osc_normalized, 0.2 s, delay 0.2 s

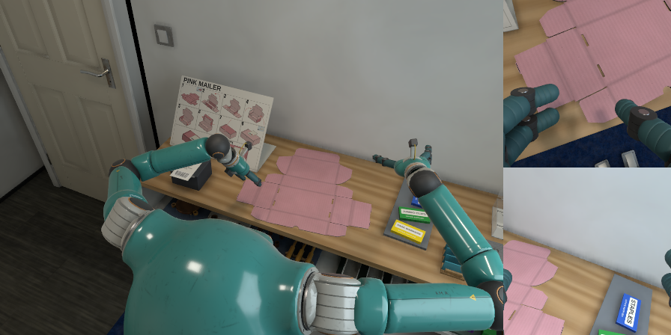R 604 -285 1133, 89 29 -35, 37 -91 18, 126, tips 0 -75 146, 12 74 147, -12 74 147. L 485 155 972, 47 -23 -85, -36 -93 5, 48, tips 0 33 146, 12 -32 147, -12 -32 147. Base. Camera -424 -283 1890, 68 33 -65, 42 -91 -1

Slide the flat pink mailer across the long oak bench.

[0.020, 0.142, -0.068, -0.021, 0.151, 0.053, -1.00, 0.000, 0.000, 0.000, 0.000, 0.000, 0.000, 0.000, 0.000, 0.000, 0.058, 0.009, -0.032, 0.000, 0.000, 0.000, 0.24, 0.000, 0.000, 0.000, 0.000, 0.000, 0.000, 0.000, 0.000, 0.000, 0.000, 0.000, 0.000]
